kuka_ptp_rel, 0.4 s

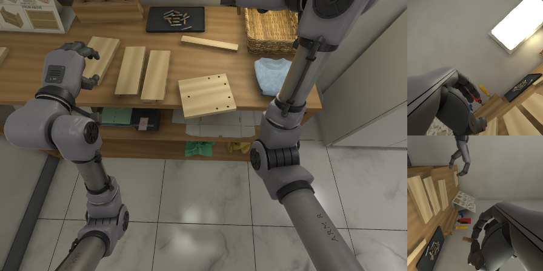R joints 59 -9 102 38 -96 -70, 662 -76 1067, 80 19 -57, -4 96 26, 0, tips 15 37 108, 21 53 109, 5 45 65, -12 42 57, -28 40 52. L joints 23 8 131 6 -69 0, 581 293 951, 74 4 -68, -68 9 -73, 37, tips 15 -21 124, 23 -73 125, 5 -73 125, -13 -73 121, -33 -73 110. Torso joints 220. Base. Head 0 66. Camera 220 0 1310, 41 0 -91, 0 -100 0

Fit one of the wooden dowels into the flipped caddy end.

R: PTP_REL {A1 -10.78, A2 -0.25, A3 3.10, A4 -0.22, A5 4.87, A6 -6.06}
L: PTP_REL {A1 0.12, A2 -0.11, A3 -0.12, A4 -0.04, A5 0.03, A6 -0.08}
L: GRIP(36.6)
SET_base({forward -0.4, left 0.0, turn_left 0.00})
